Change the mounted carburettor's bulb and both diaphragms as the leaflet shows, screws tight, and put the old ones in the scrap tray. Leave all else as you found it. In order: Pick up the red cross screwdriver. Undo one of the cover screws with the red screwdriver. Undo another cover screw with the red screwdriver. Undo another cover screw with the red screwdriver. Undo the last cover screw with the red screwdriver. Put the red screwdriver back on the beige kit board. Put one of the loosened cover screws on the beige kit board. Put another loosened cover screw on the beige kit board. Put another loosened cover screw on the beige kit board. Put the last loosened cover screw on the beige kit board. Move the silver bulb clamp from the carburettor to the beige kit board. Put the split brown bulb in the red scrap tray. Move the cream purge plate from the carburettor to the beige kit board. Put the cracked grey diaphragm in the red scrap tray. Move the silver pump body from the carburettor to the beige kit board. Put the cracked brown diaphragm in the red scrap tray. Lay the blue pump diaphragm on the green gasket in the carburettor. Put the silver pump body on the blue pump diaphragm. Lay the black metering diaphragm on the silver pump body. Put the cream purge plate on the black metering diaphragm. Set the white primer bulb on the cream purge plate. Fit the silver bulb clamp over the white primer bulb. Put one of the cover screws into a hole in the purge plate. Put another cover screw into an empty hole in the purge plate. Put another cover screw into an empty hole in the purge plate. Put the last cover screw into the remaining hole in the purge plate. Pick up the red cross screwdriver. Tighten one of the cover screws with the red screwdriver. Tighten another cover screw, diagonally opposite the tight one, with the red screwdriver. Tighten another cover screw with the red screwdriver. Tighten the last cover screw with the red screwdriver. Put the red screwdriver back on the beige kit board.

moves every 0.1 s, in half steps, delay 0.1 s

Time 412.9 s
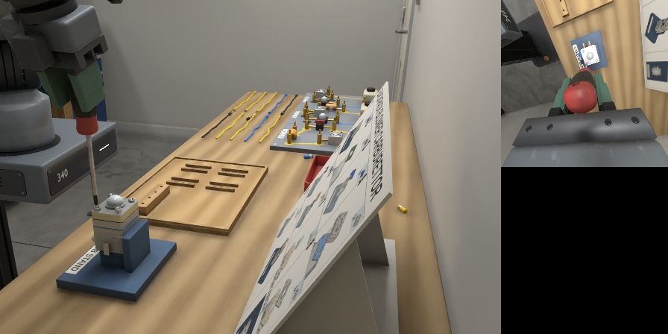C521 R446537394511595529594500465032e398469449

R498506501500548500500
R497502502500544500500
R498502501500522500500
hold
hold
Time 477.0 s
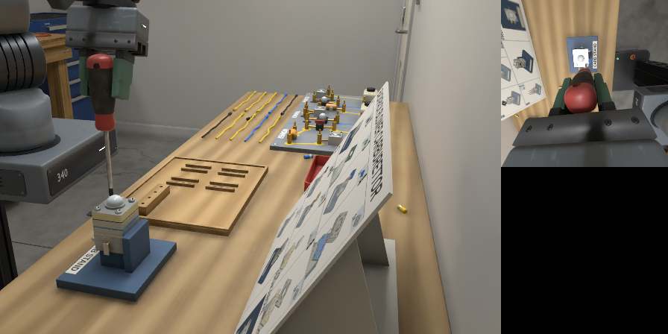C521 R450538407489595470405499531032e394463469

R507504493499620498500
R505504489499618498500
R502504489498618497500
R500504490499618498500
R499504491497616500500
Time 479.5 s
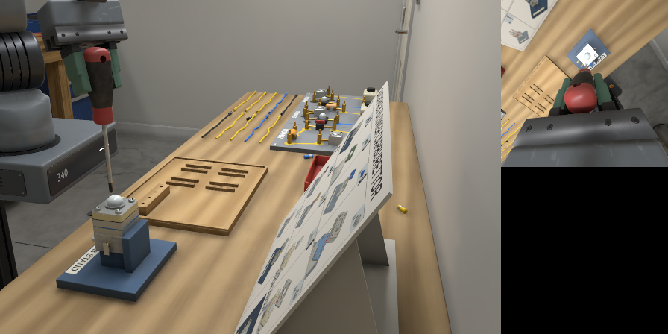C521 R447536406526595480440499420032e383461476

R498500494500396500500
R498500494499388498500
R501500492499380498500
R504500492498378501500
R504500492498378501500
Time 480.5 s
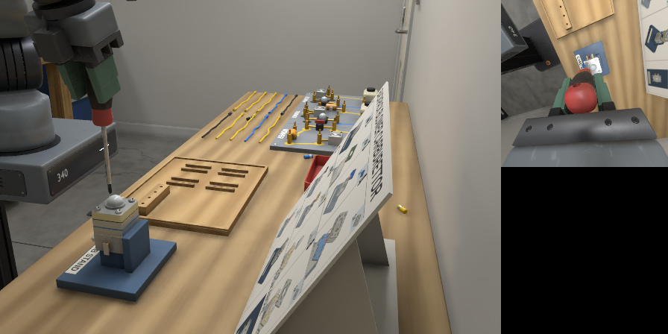C521 R448537403511595530595499468032e396467455

R500514500500510500500
R498508501500538500500
R497502500500548500500
R498502501500532500500
hold
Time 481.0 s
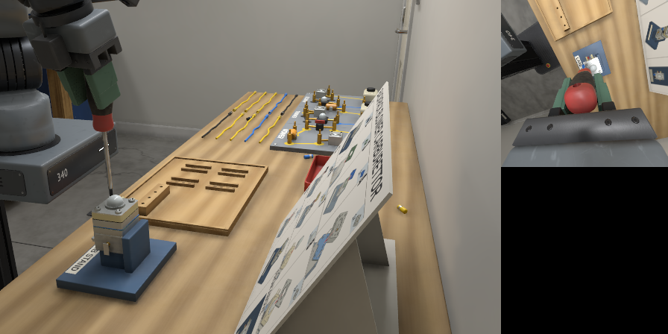C521 R448538403517595527587499450032e394466457

hold
R496502505498544501500
R493502507498588501500
R492502510500606500500
R496504508501608502500
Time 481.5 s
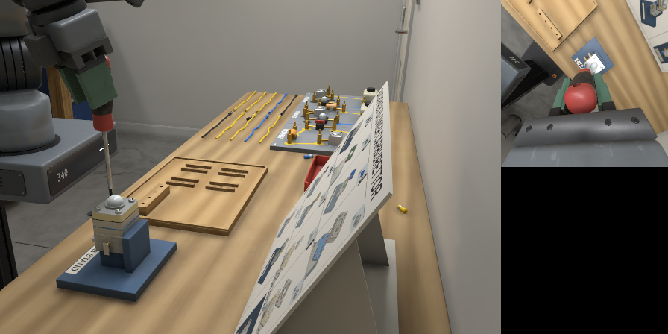C521 R447538404527595517559497419032e389463464

R500502507502608503500
R501504509501606502500
R503504508503602500500
R505504507503600500500
R506502505503596500500
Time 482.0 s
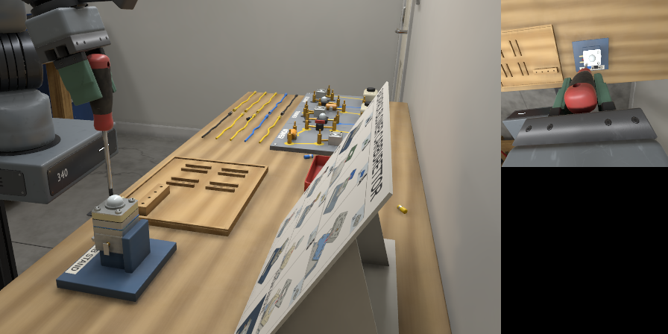C521 R447538406530594487467498406032e383461475

R506502505503594500500
R507504503503594498500
R508504501502598499500
R508504501502600499500
R509504499502604499500
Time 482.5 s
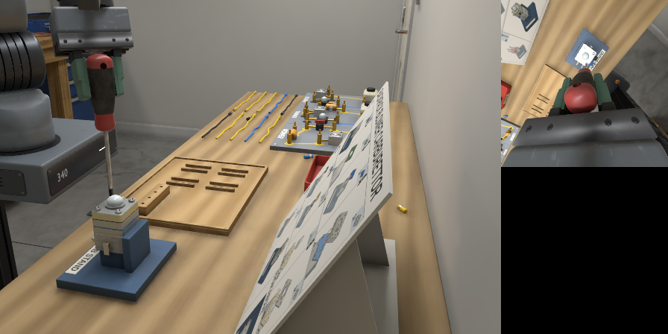C521 R449538407510595469406498465032e386461475

R508504497502608496500
R505504497500610497500
R503502498500596497500
R502502499499556498500
hold
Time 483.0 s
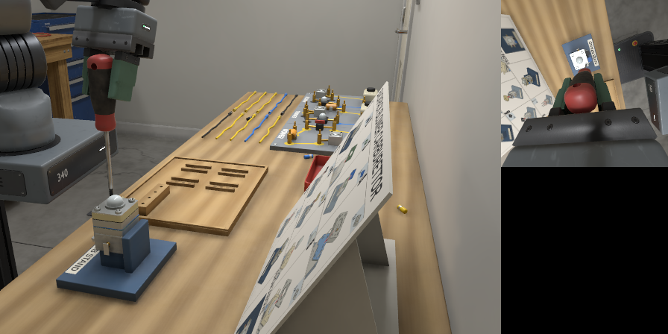C521 R450538407484595472412499548032e395463469

hold
hold
R499502498502494499500
R499500498502486499500
R500492500500488500500
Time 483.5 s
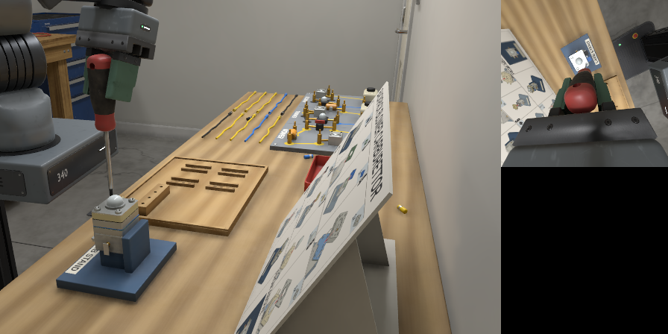C521 R450538407485595472412500548032e394463469

R500482500
R500474500500498500500
R500472500503496500500
R500472500503486500500
R498474501506472501500
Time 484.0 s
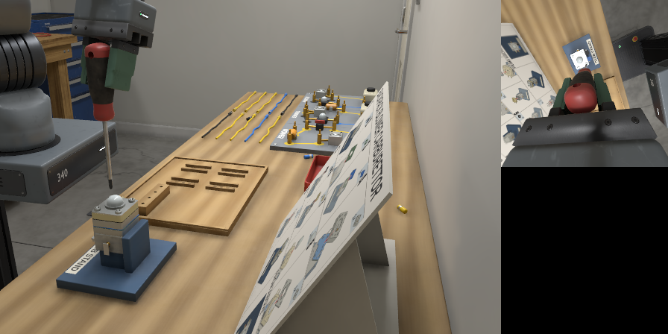C521 R450533407486595472409499543032e392462471

R495484506510452500500
R494494509512438499500
R495498513512430499500
R497498517509428499500
R497498520506428498500
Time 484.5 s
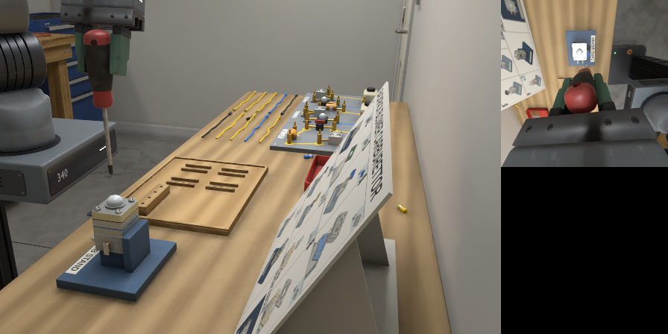C521 R449530409499597476400498494032e386461475

R495498523502428496500
R494498526501426494500
R491498529499428496500
R490498531497428495500
R490498534493428493500
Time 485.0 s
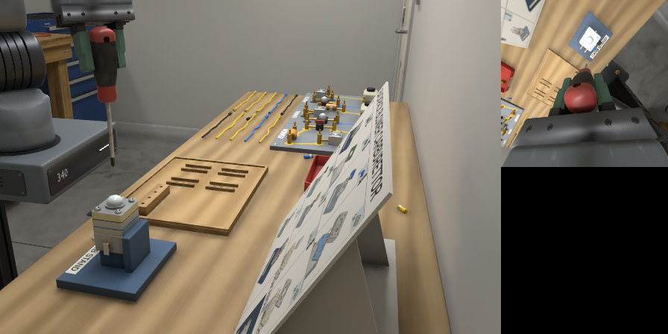C521 R447530416517597483425501434032e378460481

R491502543488430496500
R495506552481432504500
R507514569470436514500
R516524582463442524500
R522536590457446533500
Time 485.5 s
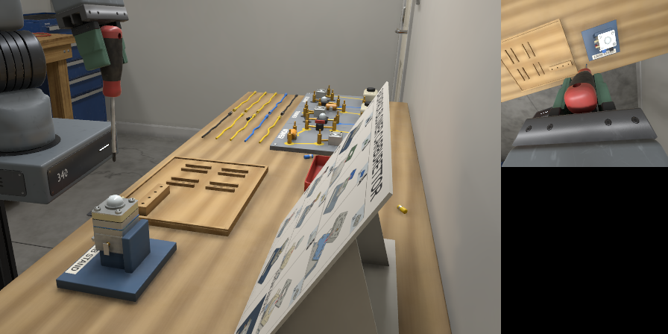C521 R447532430524595478476484404032e368462488

R524546593454448539500
R523554592456450546500
R521560588459452549500
R517566583462454551500
R513570581465456554500
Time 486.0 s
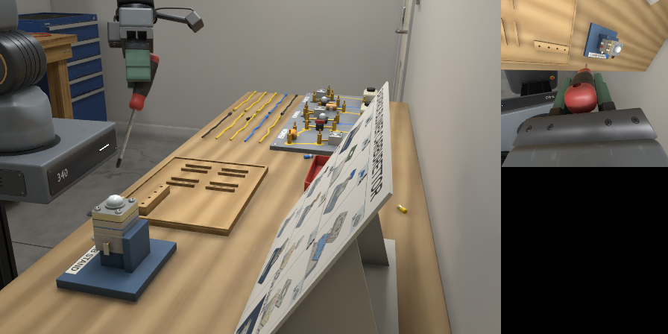C521 R452546454505585448532449420032e379460481

R509574575465458559500
R505578570467460560500
R500582566469464564500
R497580561473468566500
R494578553476474566500
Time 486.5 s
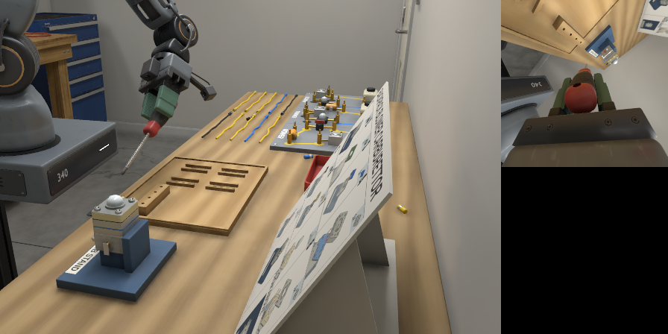C521 R453566473488562422582462457032e414470495

R492574545476478563500
R491566533482484552500
R495552521490490534500
R495540511495494518500
R496538505498498511500
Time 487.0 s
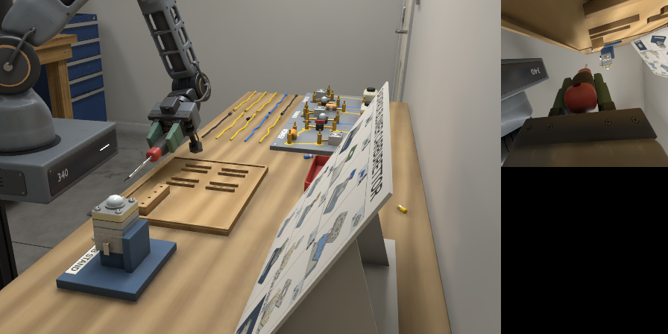C521 R451583483478540411597497475032e431488510

R498536501499500506500
R500536500
R500530500
R500524500
R500514500
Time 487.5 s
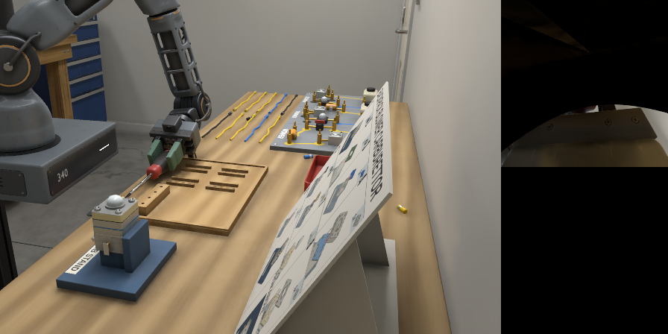C521 R451592483477538410597500475032e435495512

hold
hold
hold
R500500500500498500516
hold
hold
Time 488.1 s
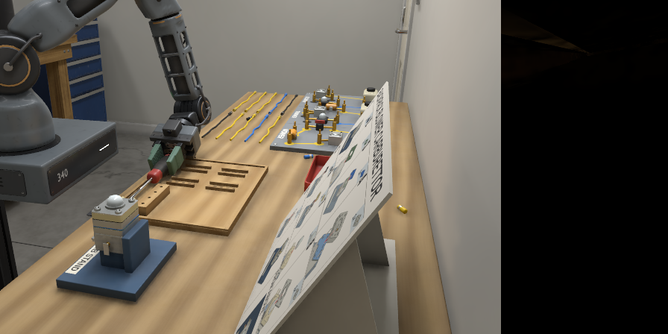C521 R451593483478538410597500476032e436495513

hold
hold
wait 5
R500500497
hold
hold
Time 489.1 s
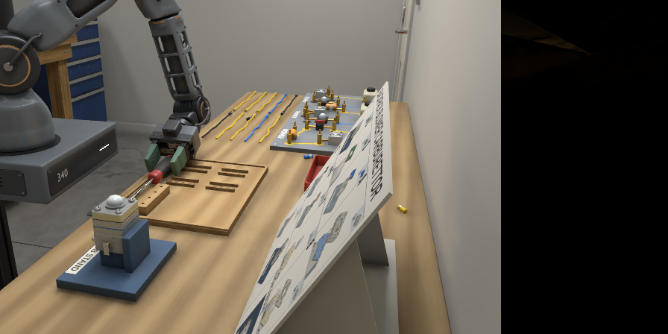C521 R451593483478538410597500476048e436495512

hold
R502488506
R502472510
R505452518
R506434523
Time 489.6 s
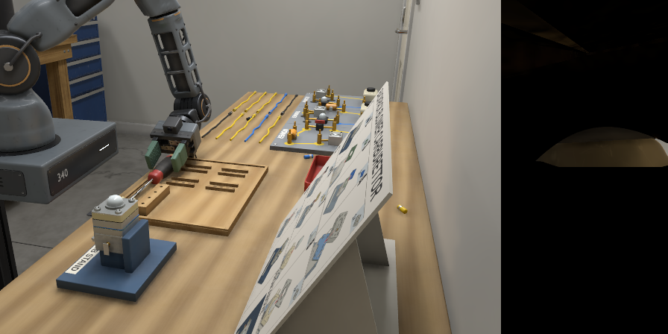C521 R451589484478538410597500476048e433491512

R507414520
R504402517
R502402510
R501408509
R502430506
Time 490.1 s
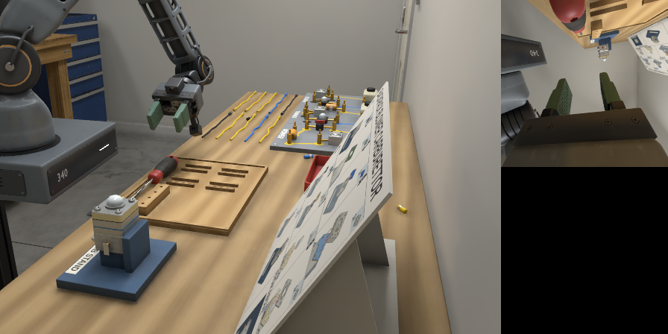C521 R452566489478539410597500476048e420477506

R502456503
R501480502
hold
hold
hold
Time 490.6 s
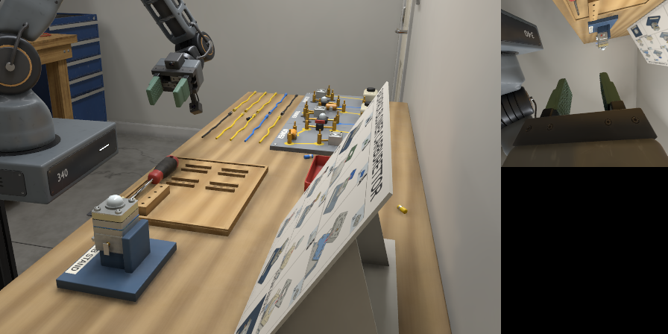C521 R452558490478538410597500476048e417475505

hold
hold
hold
hold
hold
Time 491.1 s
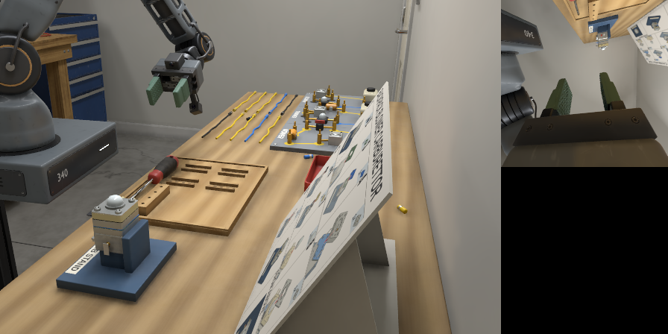C521 R452558490478538410597500476048e417475505

hold
hold
hold
hold
hold
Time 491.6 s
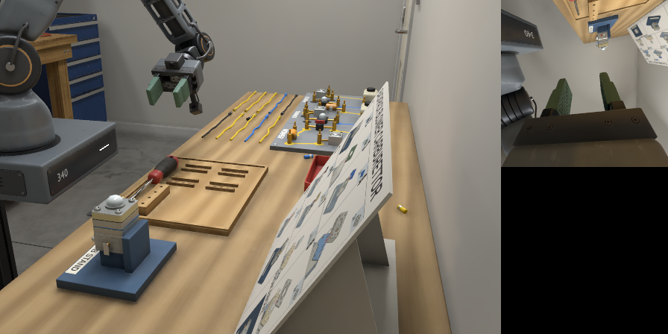C521 R452558490478538410597500476048e417475505

done
